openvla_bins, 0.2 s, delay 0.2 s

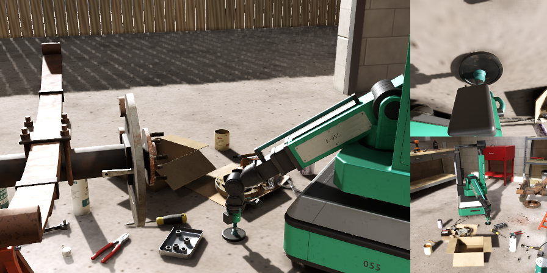R 105 345 1706, 0 94 34, -51 -29 81, 0. Camera 916, -1 -94 -34

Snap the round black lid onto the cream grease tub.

127 93 132 128 122 126 0
